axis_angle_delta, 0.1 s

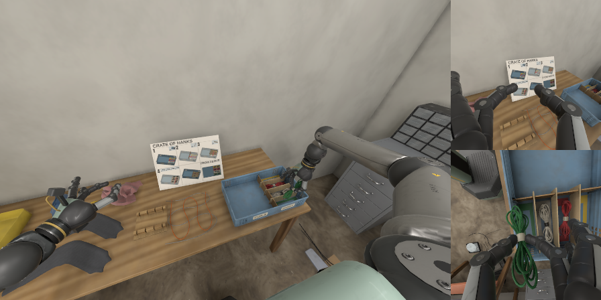R 469 -525 166, -3 20 -98, 100 -8 -5, 10, tips 0 -22 145, 23 77 145, 0 5 145, -23 78 145. L 555 236 399, 85 -48 -21, -49 -87 0, 28, tips 0 24 145, 23 -103 129, 0 -22 147, -23 -102 129. Base. Camera 134 -29 817, 72 -25 -64, -33 -94 0

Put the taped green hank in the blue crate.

right position: 0.3 0.2 -0.9; rotation: -0.92 -0.38 -0.01 0.6; gripper: 0.0; thumb: 0.0 0.6 -0.2; index: 0.0 0.2 -0.1; middle: 0.0 -0.6 -0.3; ring: 0.0 0.2 -0.1
left position: 0.0 0.0 0.0; rotation: -0.99 -0.14 0.01 0.1; thumb: 0.0 0.0 0.0; index: 0.0 0.0 0.0; middle: 0.0 0.0 0.0; ring: 0.0 0.0 0.0
base: 0.0 0.0 0.0
